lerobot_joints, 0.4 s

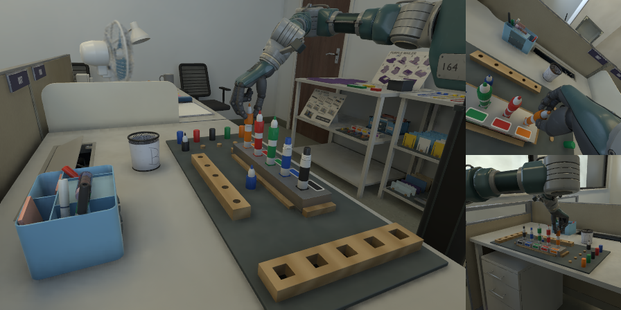R joints 108 74 -117 122 -123 59 -113, 500 -264 138, -2 4 -100, 99 -13 -3, 15, tips 14 35 125, 22 65 125, 3 65 123, -10 40 66, -21 39 59. Torso joints 623. Base. Camera 840 393 304, -38 -85 -36, -92 40 3
{"j1.pos": 107.7, "j2.pos": 73.8, "j3.pos": -117.2, "j4.pos": 122.0, "j5.pos": -123.3, "j6.pos": 59.3, "j7.pos": -112.5, "grip.pos": 16, "thumb_x.pos": 14.3, "thumb_y.pos": 34.5, "thumb_z.pos": 125.3, "index_x.pos": 22.0, "index_y.pos": 64.9, "index_z.pos": 124.6, "middle_x.pos": 3.0, "middle_y.pos": 64.6, "middle_z.pos": 122.9, "ring_x.pos": -9.8, "ring_y.pos": 39.9, "ring_z.pos": 65.9, "little_x.pos": -21.2, "little_y.pos": 38.7, "little_z.pos": 59.4, "t1.pos": 622.5, "forward.pos": 0.0, "left.pos": 0.0, "turn_left.pos": 0.0}

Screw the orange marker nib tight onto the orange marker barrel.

{"j1.pos": 101.7, "j2.pos": 57.8, "j3.pos": -111.3, "j4.pos": 117.9, "j5.pos": -121.2, "j6.pos": 93.4, "j7.pos": -57.9, "grip.pos": 1, "thumb_x.pos": 14.5, "thumb_y.pos": 49.5, "thumb_z.pos": 120.6, "index_x.pos": 21.4, "index_y.pos": 59.3, "index_z.pos": 123.1, "middle_x.pos": 3.7, "middle_y.pos": 57.5, "middle_z.pos": 120.0, "ring_x.pos": -9.9, "ring_y.pos": 40.0, "ring_z.pos": 65.3, "little_x.pos": -21.0, "little_y.pos": 39.1, "little_z.pos": 59.3, "t1.pos": 621.4, "forward.pos": -0.1, "left.pos": -0.1, "turn_left.pos": 0.0}
